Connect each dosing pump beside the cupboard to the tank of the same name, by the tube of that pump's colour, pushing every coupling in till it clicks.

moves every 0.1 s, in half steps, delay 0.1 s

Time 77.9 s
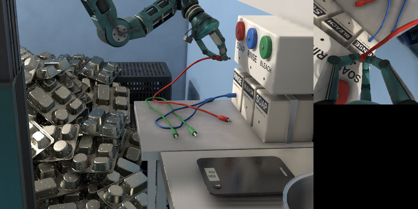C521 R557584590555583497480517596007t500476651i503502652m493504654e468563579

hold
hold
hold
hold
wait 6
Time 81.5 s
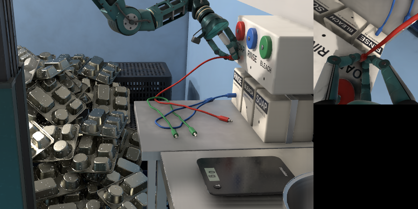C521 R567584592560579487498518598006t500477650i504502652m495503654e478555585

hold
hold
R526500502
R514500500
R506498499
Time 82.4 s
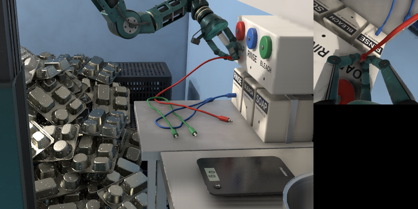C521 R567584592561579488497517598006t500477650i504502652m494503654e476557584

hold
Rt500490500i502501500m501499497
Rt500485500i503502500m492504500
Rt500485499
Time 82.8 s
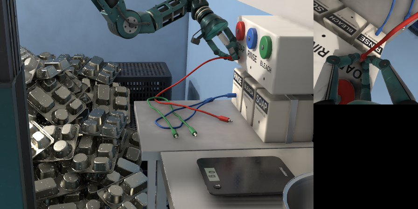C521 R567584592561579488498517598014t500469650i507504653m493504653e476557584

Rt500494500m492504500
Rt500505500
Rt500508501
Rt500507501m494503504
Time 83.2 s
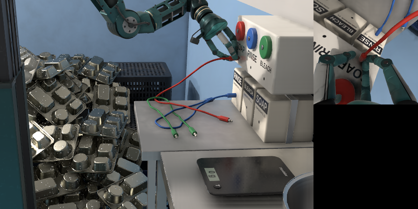C521 R566584592561579488498517598017t500467650i508504653m492504650e476557584

Rm498501503
Rt500502500m502499502
Rm503498502
hold
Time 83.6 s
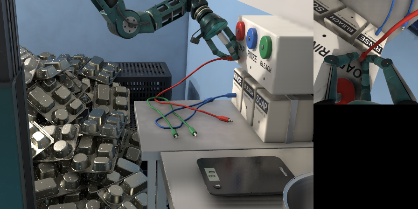C521 R567583592561578488498517598014t500471651i508505653m494504653e476557584

Rm501499501
Rm500500499
Rm496502499
Rm492504500
Rm492504500
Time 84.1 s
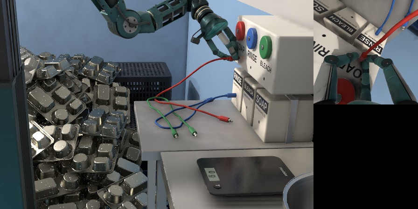C521 R567584592561579487498517598014t500471651i508505653m494504653e476557584

R496492501m492504500
R485476504m493504502
R471466492502506500500i498499499m495503503
R458468467506514501500t500499500m502499502
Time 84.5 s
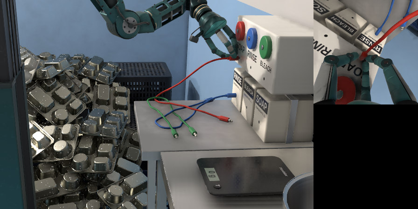C521 R564580592561578488498517599019t500471651i507504653m487508653e475558584

R462488444510522501500t500498501i499500500m505497500
R478522428512528504500t500497501m506497498
R493552424514530504500t500497501i501500500
R502572434514532504500t500498501m502499499
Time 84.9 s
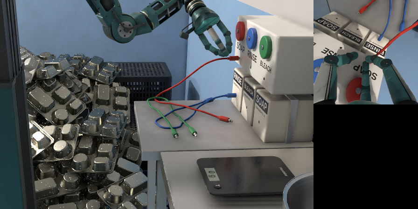C521 R558581579557580483515510598016t500469652i507504652m491505653e473561578

R502584444512532504500
R503586454508532503500
R502586462508532503500
R503584466508530501500
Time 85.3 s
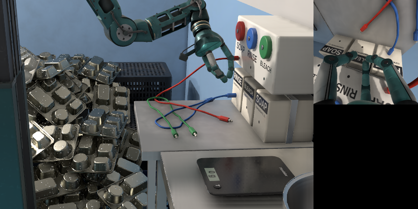C521 R558599567550583477538502592017t500467652i507504652m492505653e476560574

R502578470506526501500
R501566478504522501500
R500546486504516501500
R499520494502508500500
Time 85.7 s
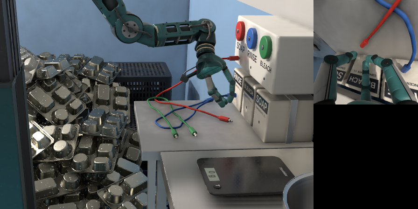C521 R559616561545585472555499583017t500467652i507504652m492505653e480557573

hold
hold
hold
R502518500
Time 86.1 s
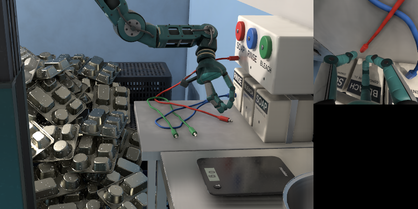C521 R558617561544585471557499582017t500467652i507504652m492505653e481557573

R502534500
R500530500500502500500
R500522500
R500520500
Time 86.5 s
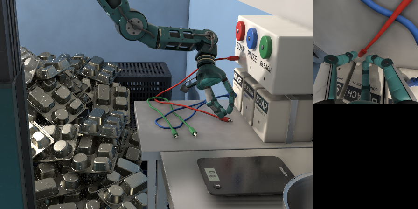C521 R559623561544585471558499582017t500467652i507504652m492505653e483555574

R500518500
R500510500
Ri501501501
Ri502501503
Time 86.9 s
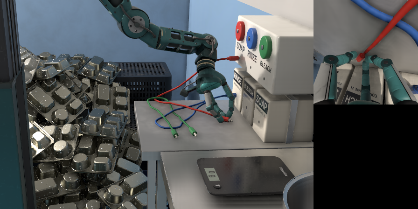C521 R559625561544585471558498582016t500467652i506504651m492505653e484555574

Ri504502504
Rt500501500i505503504
Rt500501500i507504504
Rt500499500i509505503
Rt500499500i511506503
Ri512507503
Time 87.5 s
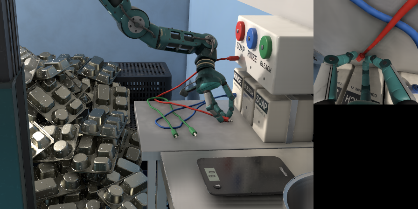C521 R559625561544585471558498582017t500467652i506503652m491505653e484555574

Ri513507504
Ri513507505
Ri511506506
Ri508504505
Ri505503504
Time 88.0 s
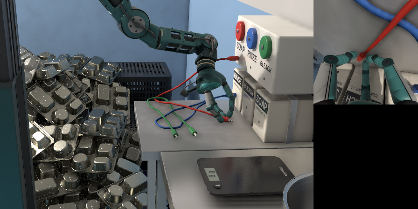C521 R559625560544585471558498582018t500467652i508504652m492505653e484555574

Ri504502504
Ri504502504
Ri505503504
R500508498t500505500i498499500m505497500
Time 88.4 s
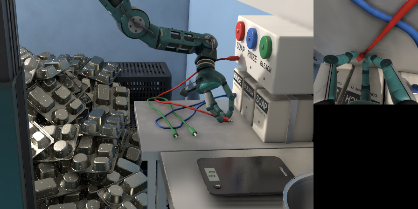C521 R559625561544585471558498582016t500467652i506503652m491505653e484555574

R500512498
R500512498t500505500
Rt500505500
Rt500505500
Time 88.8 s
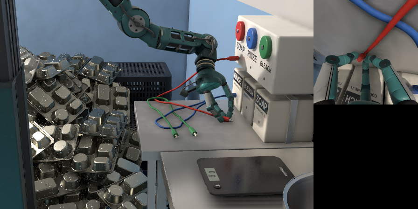C521 R559625561544585470558499582012t500471652i504503652m492505655e484554574

Rt500502500
Rt500509496i488493492m517490489
Rt500520491i476486481m529483477
Rt500528485i468481469m537478464
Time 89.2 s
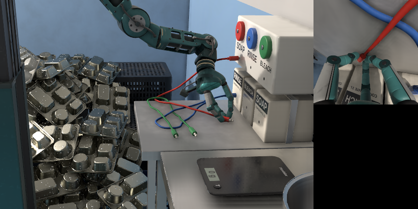C521 R559625561544585470558499582009t500474652i504502652m493504654e485554574

Rt500526487m537479465
Rm536479466
hold
hold
hold
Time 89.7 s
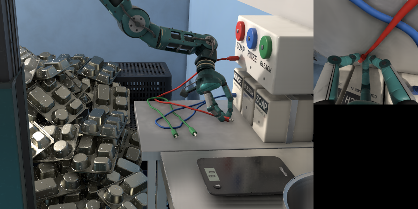C521 R559625561544585470558499582007t500476651i503502651m494503654e484554574

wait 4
R498492498
R500472498
R501450490500494500500t500522489i471483474m534481470
R497442479500486500500t500516493i476486482m528484478
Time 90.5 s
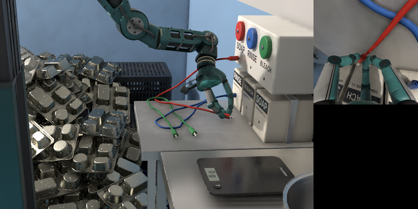C521 R559620560544585472556499583007t500477651i504502651m494503654e481557573

R494450463500476498500t500518492i475486480m529483476
R496462449498468498500t500520491i472484476m532481472
R497476441498464498500t500523488i469482471m535480467
R497484441498462498500t500522489i470483473m534481469
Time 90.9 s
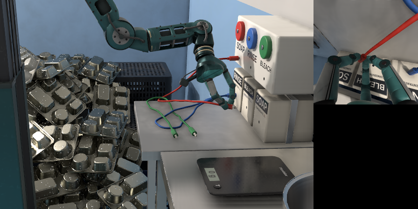C521 R558611550550585482536498593007t500477651i504502652m494503654e471564565

R496496443496462497500t500523488i469482472m535480468
R496506443496464497500t500520490i472484475m532482472
R496516443498464498500t500517492i475485479m529483476
R498524445498464498500
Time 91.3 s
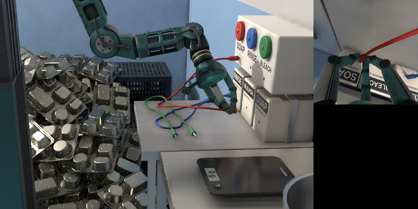C521 R558612538554584496508499600007t500476651i504502652m494503654e462568559

R507528455498470498500t500520490i472484475m532482472
R518524464498476498500t500523489i469482472m535480468
R515514480t500524488i468481470m536479466
R505504495500496498500
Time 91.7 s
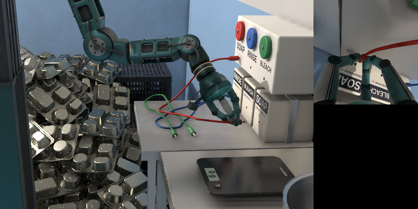C521 R560617530555583505491500600007t500477651i504502652m494503654e461568555

Rt500522489i470483473m533481469
Rt500516493i476486481m528484478
hold
hold
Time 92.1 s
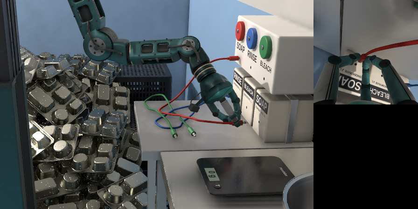C521 R560616530556583505490500600007t500476651i504502652m494503654e461568555

hold
hold
hold
hold
hold
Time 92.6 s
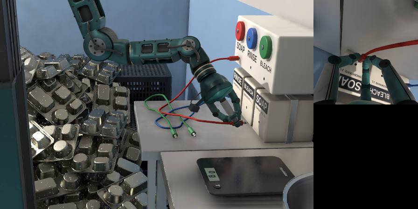C521 R560617530556583505490500600007t500476651i504502652m494503654e461568555

hold
hold
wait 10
R514500502
R526500504500502500500
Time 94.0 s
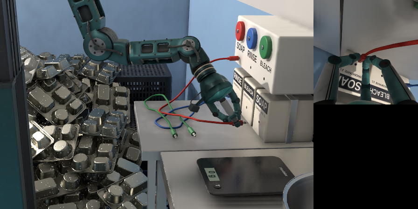C521 R560617530556583505490500600007t500476651i504502652m494503654e462568555

R532498505
R530500504
R526498504
R520498501
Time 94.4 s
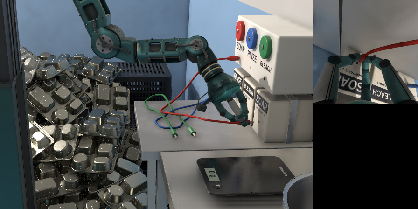C521 R567617531556583505491500600007t500476651i504502652m494503654e468565554

R516500500
R516500502
R518498503
R518498503t500518492i474485479m529483476
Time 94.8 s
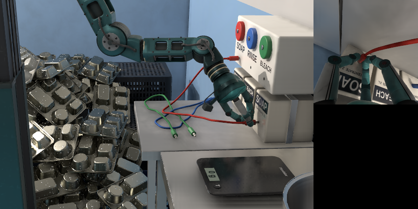C521 R570617532556583505491500600007t500476651i504502652m494503654e472563554

R516498502t500521490i472484475m532481472
Rt500523488i469482471m535480467
Rt500524487i468481469m536479465
Rm536479466
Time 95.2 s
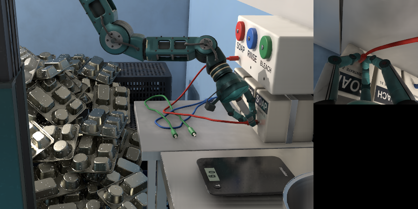C521 R572616532555583504492500600006t500477651i504502652m494503654e473563554

hold
R510498501
R518498503500500498500
R526498504
R532498505
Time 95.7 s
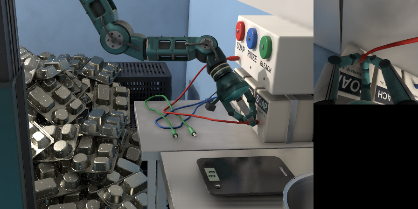C521 R572616532555583504492500600006t500477650i504502652m495503654e475562554

R538498504501498496500m535480466
R534498503
R538498504
hold
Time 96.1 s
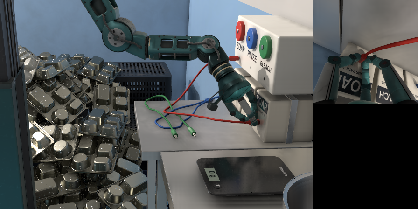C521 R573616532555583504492500600006t500477650i505503652m495503654e477561554

hold
R524498504
R512498502
R504498501
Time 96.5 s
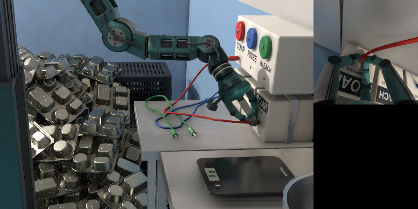C521 R573616532556583504492500600006t500477650i505503652m495503654e475562554

R498498502
hold
hold
Rt500504497i484491488m520489484
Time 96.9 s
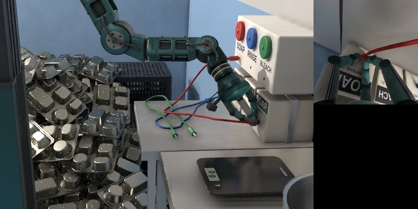C521 R573616532556582504492500600006t500477650i504502652m495503654e474563554

Rt500487500i503502501m498501499
Rt500485500
Rt500484500m497501499
R500500498t500499500m497502498
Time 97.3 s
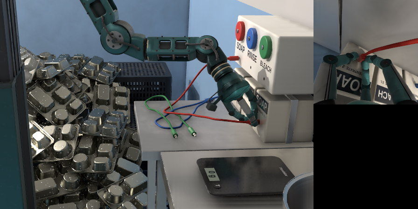C521 R573616532556582505491500600018t500464650i508504653m493504653e473563554

Rt500508500
Rt500510501m497502500
Rt500506500m497502502
Rt500503500m499501503
